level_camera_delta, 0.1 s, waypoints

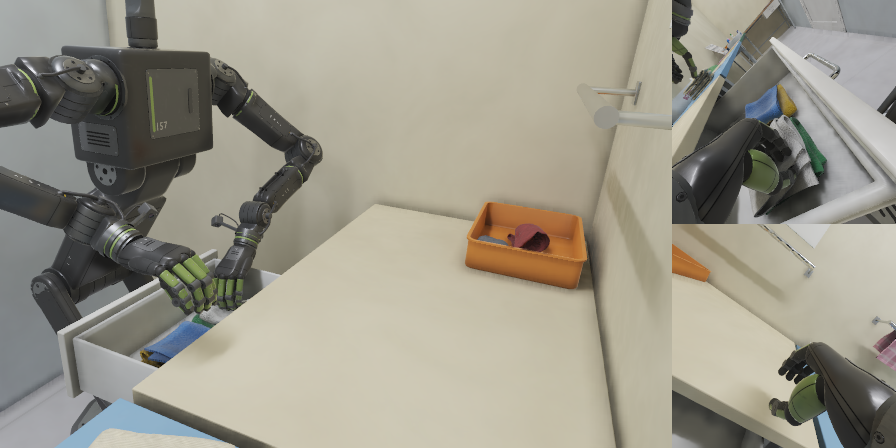R -205 401 697, 49 86 -14, 79 -50 -34, 36, tips 15 21 124, 21 72 126, 4 72 125, -12 72 121, -28 75 109. L -229 584 1030, 1 100 -8, 36 7 93, 18, tips 15 -30 125, 21 -63 125, 4 -64 125, -13 -64 121, -28 -65 110. Base. Camera 1293, 2 34 94, 100 -5 0

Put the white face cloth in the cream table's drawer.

R500500500t500500500i500500500m500500500r500500500l500500500 L498500494499500500488t500493500i500506500m500506500r500505500l500507500 B500499500
